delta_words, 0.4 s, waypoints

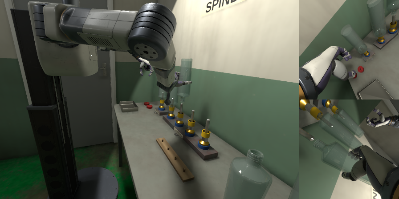R 215 128 792, 91 0 42, -42 2 91, 64, tips 15 10 124, 22 91 128, 4 87 125, -12 88 122, -27 89 109. L -24 134 1096, 0 100 0, -99 0 -14, 44, tips 16 -17 124, 24 -76 125, 6 -77 125, -10 -40 66, -21 -39 59. Base. Camera 1166, 1 30 95, 100 -4 0

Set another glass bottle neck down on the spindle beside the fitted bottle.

R left 1 down 12 near 1 tipleft 1 close 15t497537492i499491501m501482497r500494500l500499500 L left 1 tipaway 0t500500500i500500500m500500500r500500500l500500500 B500500500
